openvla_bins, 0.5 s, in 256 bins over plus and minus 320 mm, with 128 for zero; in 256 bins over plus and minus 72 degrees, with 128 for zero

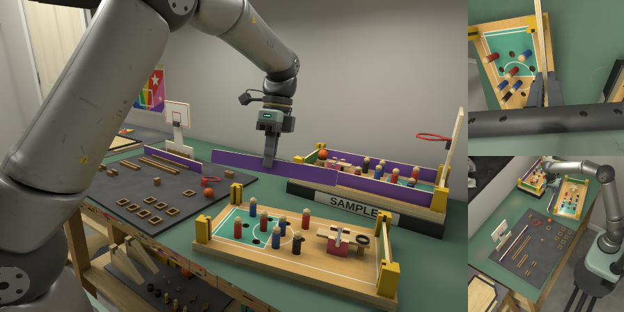R 83 15 680, -12 99 12, 43 -6 90, 5. Base. Camera 1221, 1 -94 -33

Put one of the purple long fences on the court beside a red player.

155 139 109 124 123 128 0 128 128 128
